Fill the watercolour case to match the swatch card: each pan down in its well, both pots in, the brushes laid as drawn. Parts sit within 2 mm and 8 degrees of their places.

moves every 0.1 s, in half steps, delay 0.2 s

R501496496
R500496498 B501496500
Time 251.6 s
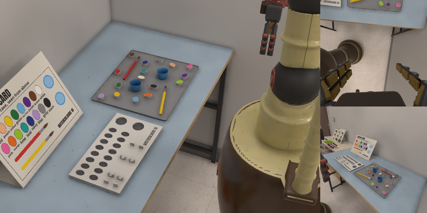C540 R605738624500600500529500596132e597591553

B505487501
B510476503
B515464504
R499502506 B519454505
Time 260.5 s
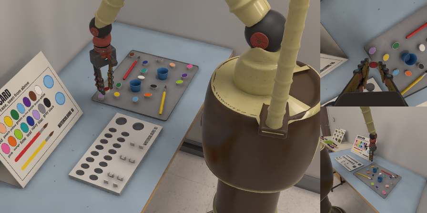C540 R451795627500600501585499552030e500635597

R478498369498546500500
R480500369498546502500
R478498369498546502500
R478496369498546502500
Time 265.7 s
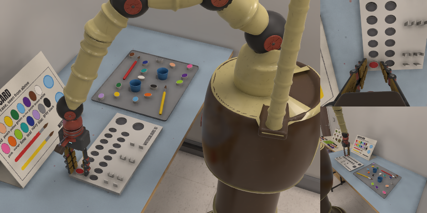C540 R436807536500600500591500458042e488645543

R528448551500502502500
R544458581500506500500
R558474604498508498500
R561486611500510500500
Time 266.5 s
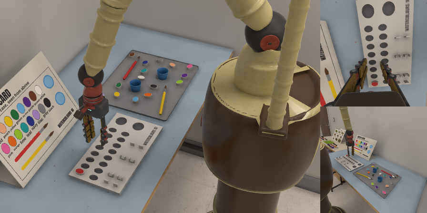C540 R453796567499600499586500450042e497629566

R560496613502514500500
R560498613502514500500
R562498613502514498500
R562498613502516498500
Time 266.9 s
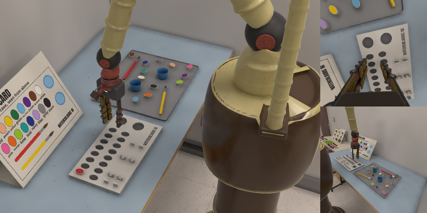C540 R465795591499600499581500441042e503627583

R560498613502516498500
R561498611502514498500
R560496613502514498500
R560496613502514500500
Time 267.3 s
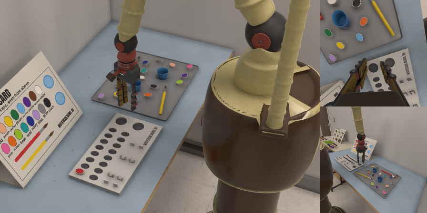C540 R478796616500600499573500432042e511627600

R559498610502514500500
R559498610502514498500
R558496612502514498500
R560496613502514498500
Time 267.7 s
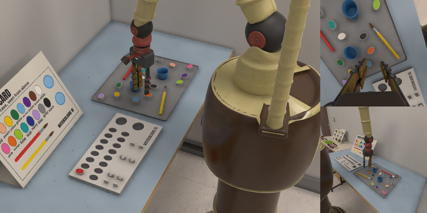C540 R491796640499600499566500425042e522628616

R561498611502516498500
R559496610502516498500
R559498610502514498500
R559502610502512498500
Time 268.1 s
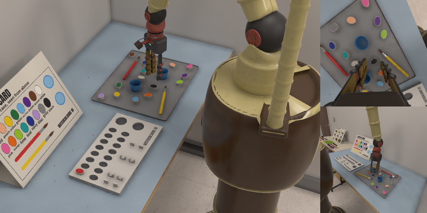C540 R504796664499600499557500418042e533631630

R558508606502510498500
R551518597
R539528576502502498500
R524530544
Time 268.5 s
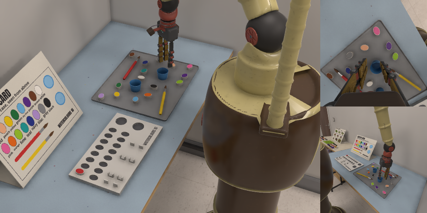C540 R517797688500600499550499413042e543638641

R508524518
hold
R500500498
hold
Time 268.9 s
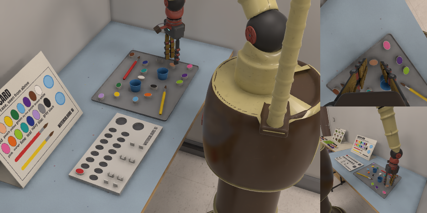C540 R521804696500600499549499413042e544645645

hold
hold
hold
R501496496
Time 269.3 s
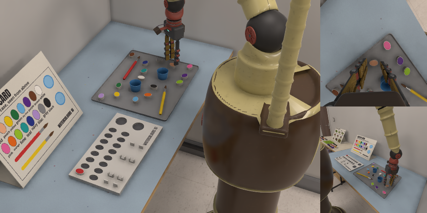C540 R521804696500600500549500413042e544645645

hold
R501496496
hold
hold
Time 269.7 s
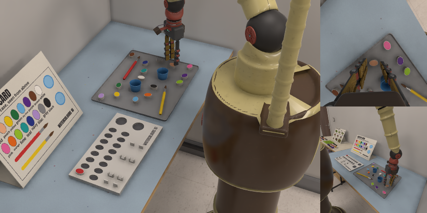C540 R521804696500600500549500413042e544644645

R501508496500502500500
R501520496500502500484
R501522496
R500514498
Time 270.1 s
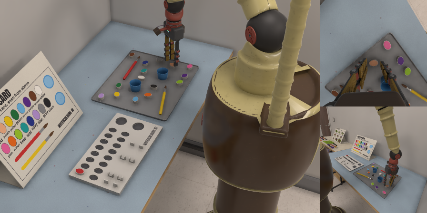C540 R521806696501600500548499413042e543647646

R501506496
hold
hold
hold
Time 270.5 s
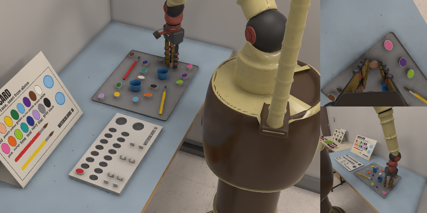C540 R521809696501600500548499413030e543649646

hold
hold
R500480498
R499462496
R492444480
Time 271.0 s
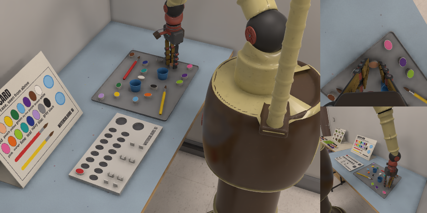C540 R521808695501600500548499413030e543648646

R481438455
R463446425500498500500
R448464399500492500500
R442482386500488500500
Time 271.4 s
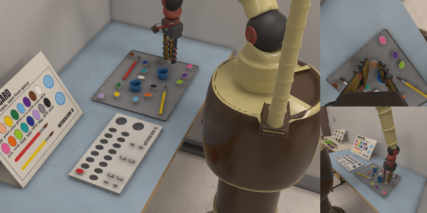C540 R516796687500600501549500413030e541636639

R440490385498486502500
R440496385498486502500
R440498385498484502500
R443500384498484502500
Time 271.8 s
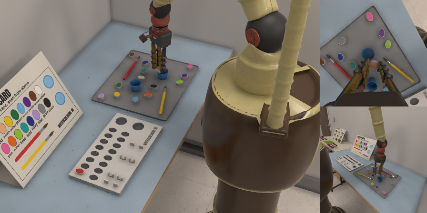C540 R503794662500600501557501418030e531629626

R441498383498484502500
R441496383498484500500
R441496383498484500500
R441498383498484502500
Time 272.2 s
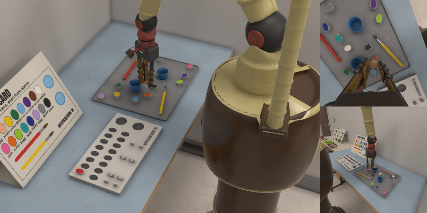C540 R490794637501600501567500425030e519627611

R441498383498484502500
R438498385498484502500
R438498385498484502500
R441498383498484502500
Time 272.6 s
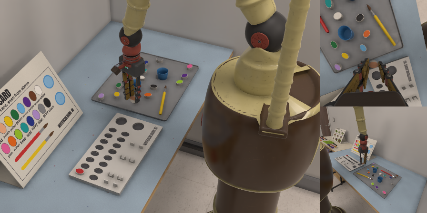C540 R476794613501600501575500434030e509626595

R441498383498484502500
R438498385498484502500
R438498385498484502500
R438496385498484502500
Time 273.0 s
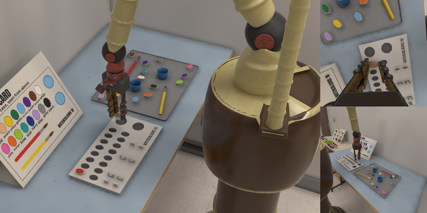C540 R463794588500600501583500444030e502627577

R440498387498484502500
R440500387498486502500
R442506388498488502500
R444518398498492502500
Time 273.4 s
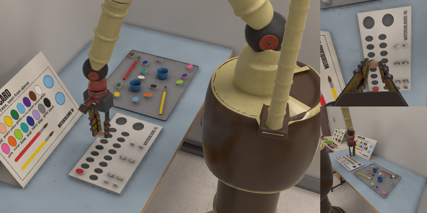C540 R450795563500600501588500453030e496630560

R452532414498494502500
R471534445
R487528475498500502500
R497516495
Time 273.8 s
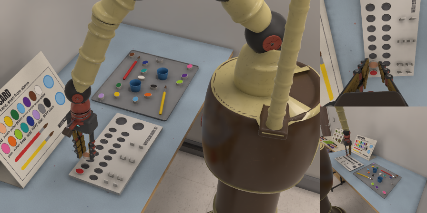C540 R440801544500600501591500458030e491639548

hold
hold
hold
R502498500
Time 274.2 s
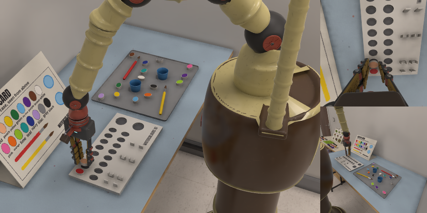C540 R439803543500600500591500457030e490641548

hold
R504498503
hold
hold
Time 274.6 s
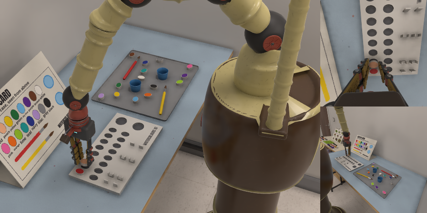C540 R439804543500600500590500457030e490641548

R502496502
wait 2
R502504502
R502512502
R504514503
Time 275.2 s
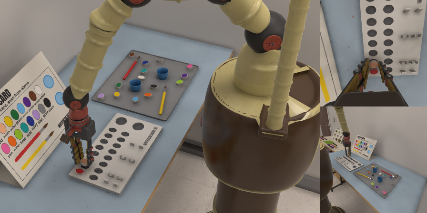C540 R439804544500600500590500457030e490641548

R502510500
R502508500
R502506500
hold
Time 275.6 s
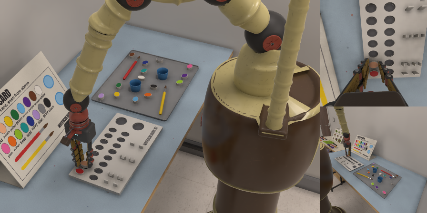C540 R439807544500600500590500457030e489644548

R502498502
hold
hold
R502496500
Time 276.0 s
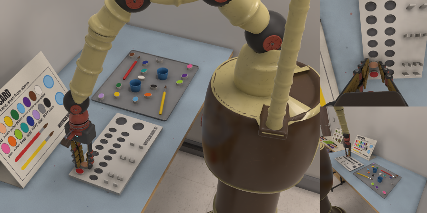C540 R439808544500600500591500457030e489645548

hold
hold
hold
R502496502500500500512
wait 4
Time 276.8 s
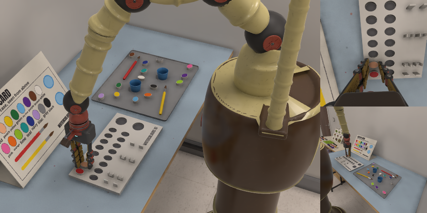C540 R439808544500600500590500457030e489645548

hold
R504492501
R504478501
R504462509
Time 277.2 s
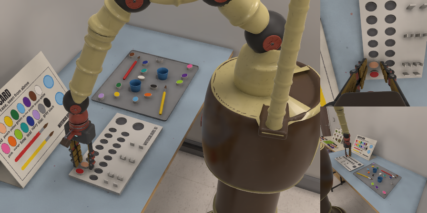C540 R439808544500600500590500457042e489644548

R510450531
R516448559498506500500
R522460592498520500500
R526474618500530500500
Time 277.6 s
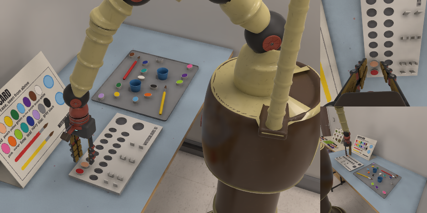C540 R440800548500600500590500457042e492636552

R531488627500536500500
R529494627500540500500
R531498625502542498500
R529496627502542498500
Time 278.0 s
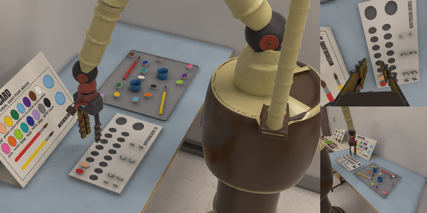C540 R446795573499600499578500437042e496632570

R531496627502542498500
R530498629502542500500
R531498627502540500500
R531500627502540498500
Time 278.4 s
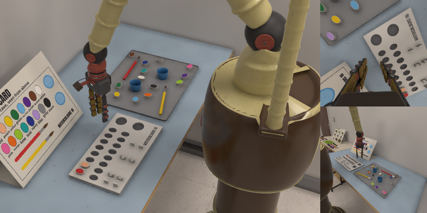C540 R452795600500600499555500416042e500632587

R529502627502542498500
R526508622502538500500
R526520612502528500500
R522530588502518498500
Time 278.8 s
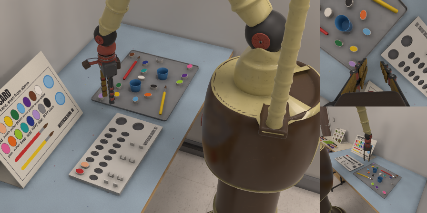C540 R458796628500600499527499404042e505636604

R512532551
R504526521
hold
hold
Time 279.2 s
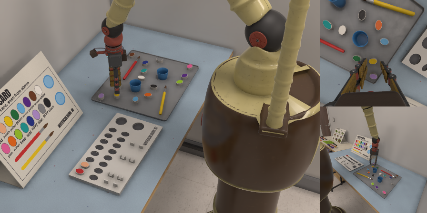C540 R462803644500600499516499401042e506643612

hold
hold
hold
R500498498
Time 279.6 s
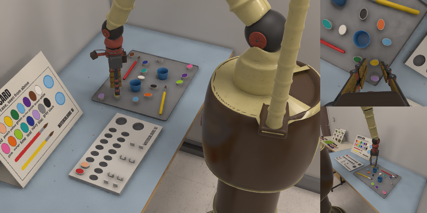C540 R462804644500600500516500401042e506643612

R499496496
R499496494
hold
hold
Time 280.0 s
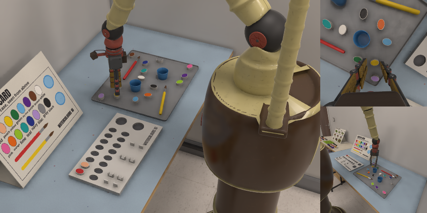C540 R461804644500600500516500401042e506643612

hold
R503508496
R503520495500502502484
R503522495
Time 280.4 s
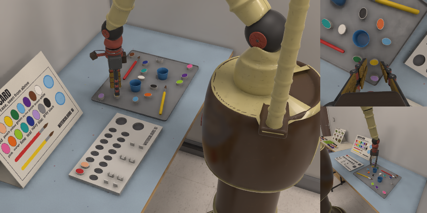C540 R461805644500600500516500401042e506644612

R500516498500500500500
R500506498
hold
R502496498
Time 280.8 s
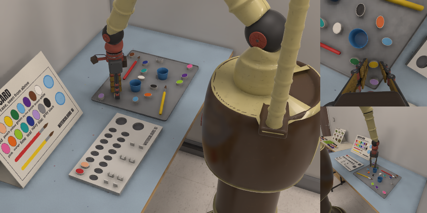C540 R461809643500600500516500401031e505648613

hold
hold
hold
R500482498
R501466494
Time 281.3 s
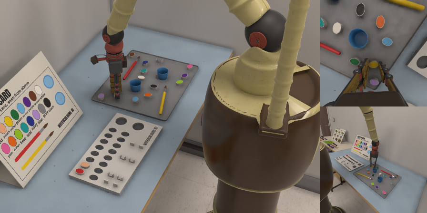C540 R462809643500600500516500401030e505648613

R498448481
R496440460500496500500
R488446430500486500500
R482462398500474500500
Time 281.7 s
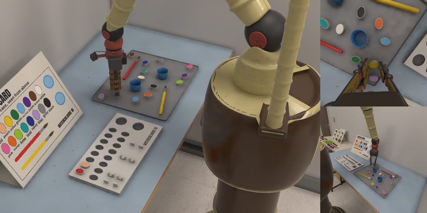C540 R461800639499600500517500401030e506639609

R479478383500464498500
R476488379498460498500
R476494379498458500500
R478498379498458502500
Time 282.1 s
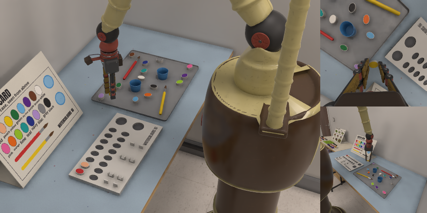C540 R457794619500600501536501407030e503632594

R480498379498458502500
R480498379498458500500
R478498381498458500500
R478498381498458500500
